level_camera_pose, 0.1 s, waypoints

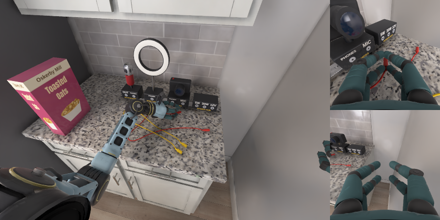R 446 332 196, 10 32 94, 99 -7 -8, 18, tips 19 -17 131, 19 17 131, -19 17 131, -19 -17 131. L 55 488 521, 83 41 38, 41 0 -91, 0, tips 18 3 132, 19 -8 133, -19 -7 131, -19 12 132. Base. Camera 554, 0 68 73, 100 0 0
R612583299510532594599493492018t500500500i500500500m500500500r500500500 L514622380583541538541500409000t500500500i500500500m500500500r500500500 B500500500

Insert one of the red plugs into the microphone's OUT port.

R612583299510533594599493492018 L496622385573541555560500420000t500495497i500509496m500506498r500492497
